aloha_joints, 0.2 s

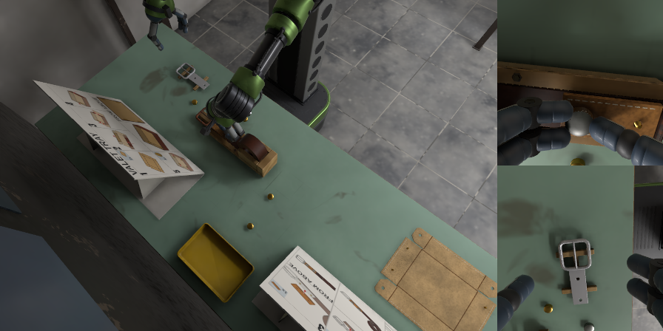R joints -23 -14 109 -16 -60 -155, 416 -102 150, -2 0 -100, -100 -3 2, 80, tips 0 -49 146, 12 48 147, -12 48 147. L joints 9 11 63 38 -82 75, 505 223 35, -1 3 -100, 4 -100 -3, 13, tips 0 16 129, 12 -14 130, -12 -14 130. Torso joints 811. Base. Camera 765 637 903, -24 -31 -92, -69 72 -6
[0.153, 0.195, 1.095, 0.669, -1.423, 1.312, 0.10, 0.000, 0.016, 0.129, 0.012, -0.014, 0.130, -0.012, -0.014, 0.130, -0.407, -0.239, 1.908, -0.271, -1.041, -2.697, 0.63, 0.000, -0.049, 0.146, 0.012, 0.048, 0.147, -0.012, 0.048, 0.147, 0.811, 0.000, 0.000, 0.000]

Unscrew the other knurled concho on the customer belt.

[0.131, 0.057, 1.265, 0.653, -1.002, 1.906, 0.00, 0.000, 0.011, 0.127, 0.012, -0.011, 0.129, -0.012, -0.011, 0.129, -0.407, -0.239, 1.908, -0.272, -1.041, -2.697, 0.64, 0.000, -0.049, 0.146, 0.012, 0.048, 0.147, -0.012, 0.048, 0.147, 0.811, 0.000, 0.000, 0.000]
